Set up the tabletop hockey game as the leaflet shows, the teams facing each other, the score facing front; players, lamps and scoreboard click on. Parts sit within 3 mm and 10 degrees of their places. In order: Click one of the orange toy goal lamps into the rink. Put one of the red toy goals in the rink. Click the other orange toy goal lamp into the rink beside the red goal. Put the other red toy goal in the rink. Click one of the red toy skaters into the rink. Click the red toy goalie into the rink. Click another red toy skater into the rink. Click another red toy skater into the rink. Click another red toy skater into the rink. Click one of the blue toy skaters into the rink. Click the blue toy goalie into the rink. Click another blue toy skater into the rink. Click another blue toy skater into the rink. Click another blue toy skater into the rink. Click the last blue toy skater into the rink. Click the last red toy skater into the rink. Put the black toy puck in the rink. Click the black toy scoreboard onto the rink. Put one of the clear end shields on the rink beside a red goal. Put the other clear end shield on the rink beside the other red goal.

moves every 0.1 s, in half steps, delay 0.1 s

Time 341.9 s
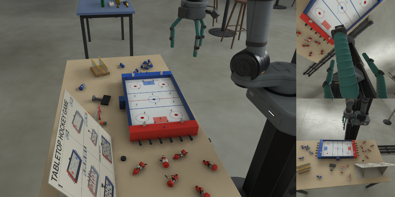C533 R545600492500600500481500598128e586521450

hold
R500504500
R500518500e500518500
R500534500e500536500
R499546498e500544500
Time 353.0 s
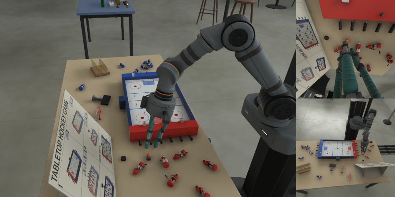C533 R504667422479596482557528577029e565559425

R507500510467480510500
R507502510469480508500
R506504511470480510500
R506506508468480511500
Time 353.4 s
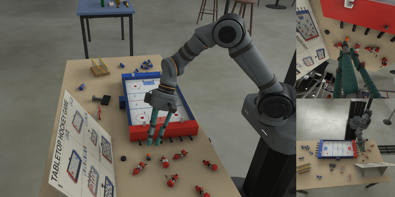C533 R506667424476587457542549576029e564561437

R506508505468480511500
R505512504471480512500
R503512500474482509500
R502510499480486507500
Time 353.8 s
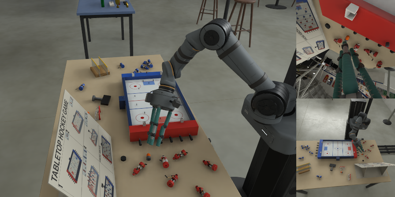C533 R507669425476573436526568568029e558568450

R500506497486492505500
R502502499494496502500
hold
R500500500500500500500
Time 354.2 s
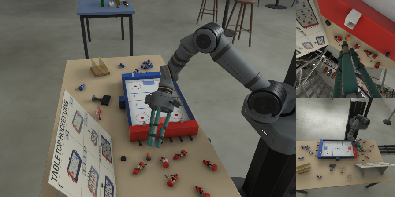C533 R507670425478567429520574564029e554574456

hold
R499502498
R492510499
R483520498
R482530496
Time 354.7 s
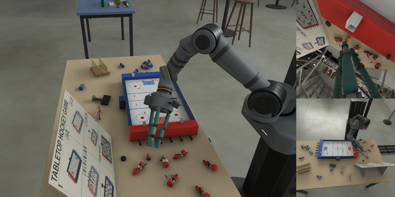C533 R506671425478567429520574564029e553575456

R484534492e485534496
R490532490
R496528488
R498520491
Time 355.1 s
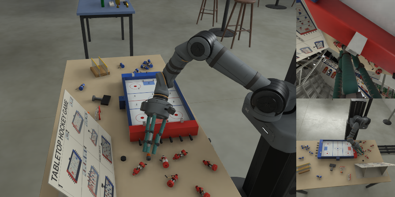C533 R503678423478567429520575564029e549581456

R498510494500502500487
R499504496
R499502498
hold
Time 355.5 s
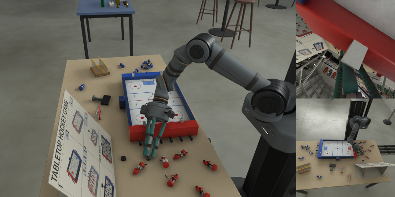C533 R503680422478567429521575563022e549583456

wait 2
R502500499500500500505
hold
R500498500
R500484500
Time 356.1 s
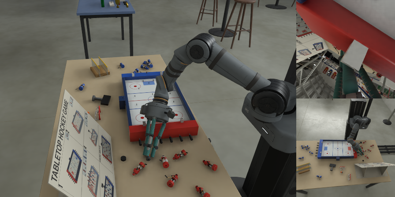C533 R503681422477567429521575563021e549583456

R500470500
R500468500
R500474500
R500484500
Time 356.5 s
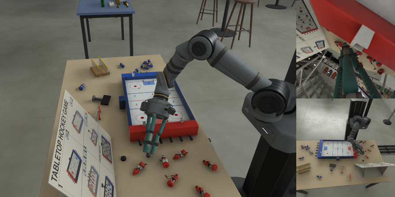C533 R503676422477567429521574564021e550579455

hold
hold
hold
R501494502514498502500e519482476
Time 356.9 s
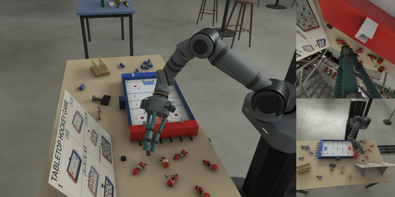C533 R503673422478567429521575563021e551578454

R505484506528496504500
R509478508535496503500
R507476512535496503500
R509482516537496502500
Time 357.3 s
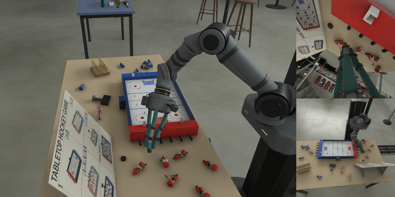C533 R504670423477579443518561578021e556571447

R513484518538496504500
R514484519538496504500
R516484521538496504500
R514486522538496504500
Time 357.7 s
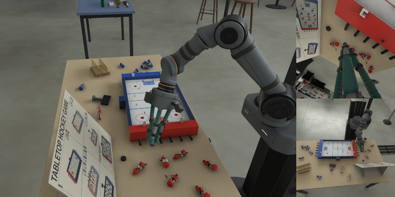C533 R507666428477591467514537592021e565562436

R514486522540496503500
R517488522538496501500
R518488524538496504500
R516488525538496504500
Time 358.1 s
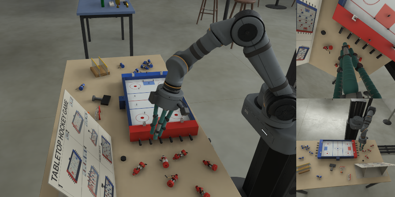C533 R510663432475597493511510599021e573556427

R516490525540498503500
R516492525540498503500
R518490527540496503500
R519490528540496503500
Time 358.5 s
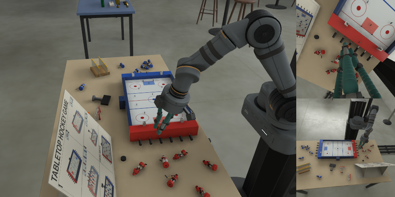C533 R514661437473594519508483598021e579554419

R519492528540498503500
R518494527541498504500
R518496527541498504500
R516500525539498505500
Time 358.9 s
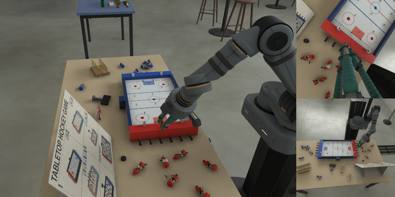C533 R518659443470585543505456590021e584556412

R512506523536498505500
R510512517530498503500
R507516512521500502500
R502516506511500502500
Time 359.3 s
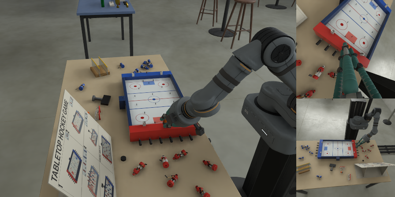C533 R521661447468572561505437577020e585562406

R501514502506500501500e500518497
R501508502
hold
hold
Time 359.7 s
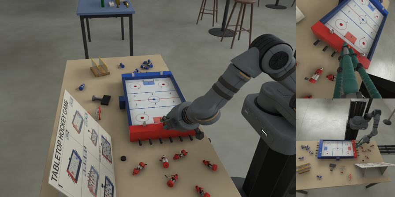C533 R521663447467570564505434575020e584567405

hold
R500504500503500498500
R499506498505500496500
R498508497
